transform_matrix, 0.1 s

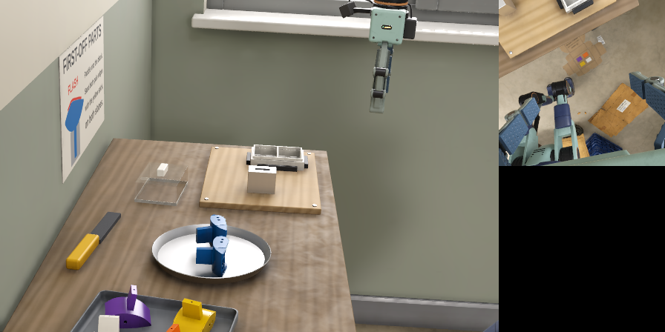R 359 -297 992, 0 0 -100, 0 -100 0, 138. Base. Camera 297 1251 1427, 18 -92 -36, -98 -21 5
matrix: 1.000 0.000 0.001 0.359 0.000 -1.000 0.002 -0.297 0.001 -0.002 -1.000 0.992; gripper: 0.138
base: 0.000 0.000 0.000

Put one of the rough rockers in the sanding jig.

matrix: 1.000 0.000 0.000 0.359 0.000 -1.000 0.000 -0.296 0.000 0.000 -1.000 0.992
base: 0.015 0.022 0.000
